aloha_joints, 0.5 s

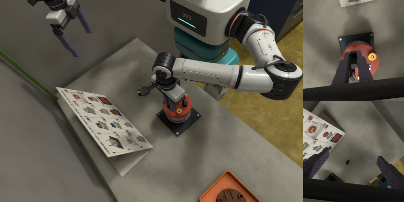R joints 127 22 -105 50 -63 111 -97, 541 -225 362, 0 0 -100, -82 -58 0, 128. L joints 114 43 -101 104 -72 91 58, 440 187 181, 1 0 -100, -4 -100 0, 18. Torso joints 367. Base. Camera 654 481 866, -22 -47 -86, -74 65 -16
[1.989, 0.743, -1.759, 1.815, -1.258, 1.594, 1.008, 0.14, 2.213, 0.386, -1.840, 0.868, -1.100, 1.943, -1.694, 1.00, 0.367, 0.000, 0.000, 0.000]

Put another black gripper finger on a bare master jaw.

[1.976, 0.732, -1.758, 1.857, -1.258, 1.571, 1.060, 0.00, 2.214, 0.387, -1.840, 0.869, -1.100, 1.942, -1.694, 1.00, 0.367, 0.000, 0.000, 0.000]
